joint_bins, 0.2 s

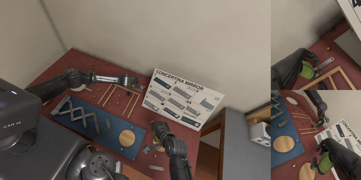R joints 69 114 -78 135 103 -43 -19, 291 -355 159, 0 1 -100, 81 58 1, 10, tips 18 29 106, 18 65 108, 6 43 74, -10 40 66, -21 39 60. L joints 74 -7 -93 54 39 -64 74, 603 -104 29, 3 0 -100, -100 1 -3, 24, tips 15 -27 124, 24 -66 125, 6 -66 125, -10 -40 66, -22 -39 59. Torso joints 457. Base. Camera 77 -300 838, 52 18 -84, 41 -91 6

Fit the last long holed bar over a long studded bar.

128 128 128 128 128 128 128 28 128 128 128 128 128 128 128 128 128 128 128 128 128 128 128 124 127 127 124 125 132 128 64 128 128 128 128 128 128 128 128 128 128 128 128 128 128 128 128 128 128 128
